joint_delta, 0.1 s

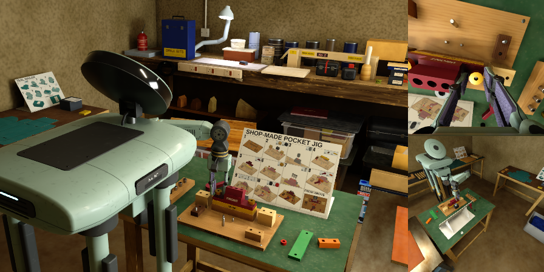R joints -57 108 73 126 66 93 96, 581 -69 941, 0 -1 -100, -20 98 -1, 33. Torso joints 617. Base. Camera -629 -658 1691, 82 45 -36, 49 -87 2

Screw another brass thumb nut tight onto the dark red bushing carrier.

R491520511501489476237499 T501 B500500500
